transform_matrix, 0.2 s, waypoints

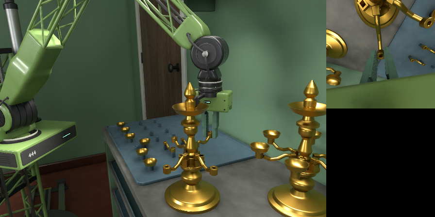R 873 -84 896, 0 1 -100, -98 21 0, 17. Base. Camera 956 -773 1170, -30 92 -25, 95 30 -5
matrix: -0.207 -0.978 0.001 0.873 -0.978 0.207 0.006 -0.084 -0.006 0.000 -1.000 0.896; gripper: 0.017
base: 0.000 0.000 0.000

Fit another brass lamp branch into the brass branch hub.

matrix: -0.207 -0.978 0.001 0.873 -0.978 0.207 0.005 -0.084 -0.005 0.000 -1.000 0.885; gripper: 0.007
